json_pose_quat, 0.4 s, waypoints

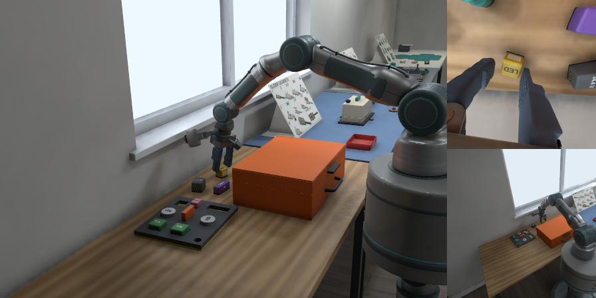R 785 -16 43, 25 -3 -97, 14 99 0, 49. Base. Camera -247 1276 685, 58 -75 -32, -80 -60 -3
{"arm": {"position": [0.785, -0.016, 0.043], "rotation": [0.124, 0.071, 0.990, -0.008], "gripper": 0.049}, "base": [0.000, 0.000, 0.000]}

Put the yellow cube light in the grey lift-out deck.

{"arm": {"position": [0.785, -0.016, 0.031], "rotation": [0.126, 0.071, 0.989, -0.008]}}
